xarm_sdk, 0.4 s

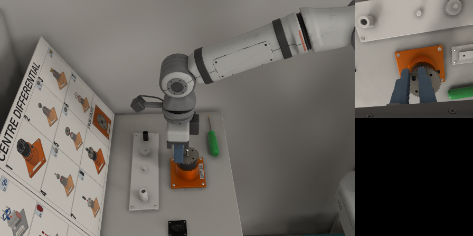R 602 -22 79, 1 0 -100, -4 -100 0, 12. Base. Camera 595 675 794, 1 -76 -65, -100 0 -2
arm.set_servo_cartesian([602.0, -22.0, 79.0, -179.8, -0.4, -2.2])
arm.set_gripper_position(90)
base.move(0.0, 0.0, 0.0)

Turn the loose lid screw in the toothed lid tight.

arm.set_servo_cartesian([599.2, -16.2, 78.4, -180.1, -0.1, 49.2])
arm.set_gripper_position(157)
base.move(0.1, 0.0, 0.0)
